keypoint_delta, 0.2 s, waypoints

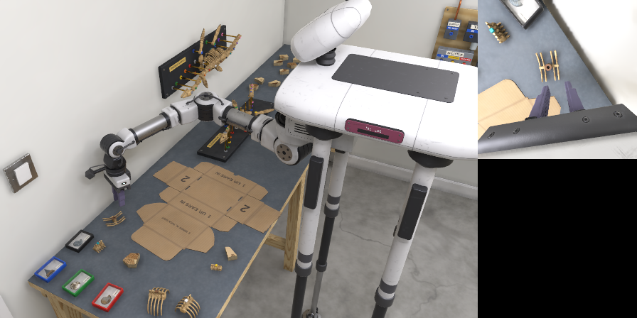R -433 992 1097, -8 100 -6, -62 0 78, 30. Base. Camera 1062, -1 60 80, 100 1 0

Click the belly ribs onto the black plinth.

R483514464490500496497499501 B500501500
